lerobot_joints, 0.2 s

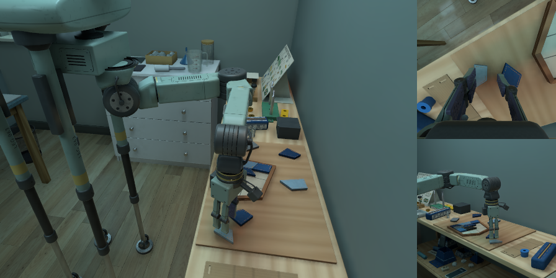R joints -26 93 88 115 87 90 -64, 607 -233 56, 0 0 -100, 42 91 0, 44. Torso joints 578. Base. Camera 655 -728 608, -17 83 -53, 98 20 0
{"j1.pos": -26.0, "j2.pos": 92.9, "j3.pos": 88.4, "j4.pos": 114.8, "j5.pos": 86.8, "j6.pos": 90.4, "j7.pos": -63.8, "grip.pos": 36, "t1.pos": 577.5, "forward.pos": 0.0, "left.pos": 0.0, "turn_left.pos": 0.0}

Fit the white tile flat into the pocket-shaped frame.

{"j1.pos": -23.9, "j2.pos": 92.5, "j3.pos": 89.1, "j4.pos": 113.9, "j5.pos": 87.6, "j6.pos": 89.7, "j7.pos": -64.3, "grip.pos": 36, "t1.pos": 577.5, "forward.pos": -0.2, "left.pos": 0.3, "turn_left.pos": 0.0}
